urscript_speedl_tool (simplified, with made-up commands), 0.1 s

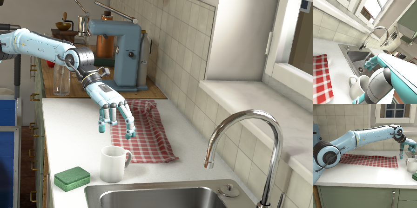R -67 568 1284, 17 98 -14, 76 -22 -62, 105, tips 18 -5 148, 28 117 149, 8 117 149, -12 48 79, -25 47 71. Camera 711, 4 34 94, 99 -11 0

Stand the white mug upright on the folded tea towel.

speedl(in_tool([-0.073, 0.056, 0.019, 0.00, 0.00, 0.00]), a=5)
rq_move(21)
set_thumb([0.000, 0.000, 0.000])
set_index([0.000, 0.000, 0.000])
set_middle([0.000, 0.000, 0.000])
set_ring([0.000, 0.000, 0.000])
set_little([0.000, 0.000, 0.000])
